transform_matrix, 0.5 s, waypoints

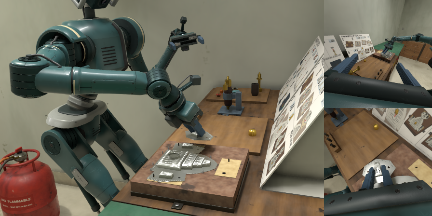R 506 -250 96, 29 54 -79, 88 -48 0, 21. L 338 229 278, 49 -87 -7, -87 -48 -12, 110. Base. Camera 757 -1074 448, -38 87 -31, 93 37 -7
right matrix: 0.380 0.878 0.292 0.506 0.692 -0.479 0.541 -0.250 0.614 -0.003 -0.789 0.096; gripper: 0.021
left matrix: -0.071 -0.868 0.491 0.338 -0.120 -0.482 -0.868 0.229 0.990 -0.120 -0.070 0.278; gripper: 0.110
base: 0.000 0.000 0.000

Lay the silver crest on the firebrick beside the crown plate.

right matrix: 0.702 0.458 0.545 0.532 0.367 -0.889 0.274 -0.301 0.610 0.007 -0.792 0.100; gripper: 0.000
left matrix: -0.071 -0.868 0.492 0.338 -0.120 -0.482 -0.868 0.229 0.990 -0.120 -0.070 0.278
